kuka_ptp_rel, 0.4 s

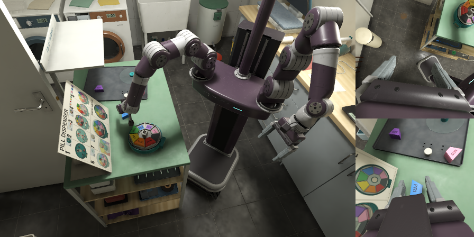R joints 23 45 33 78 115 -51 -31, 379 -495 79, -30 -63 -71, -90 44 -1, 54. L joints 32 2 -2 135 37 43 81, 350 259 308, 33 -28 -90, -64 -77 1, 94. Torso joints 796. Base. Camera 912 165 1009, -54 -30 -79, -54 84 4

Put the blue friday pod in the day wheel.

R: PTP_REL {A1 1.13, A2 -8.65, A3 7.82, A4 7.12, A5 -20.22, A6 7.66, A7 6.07}
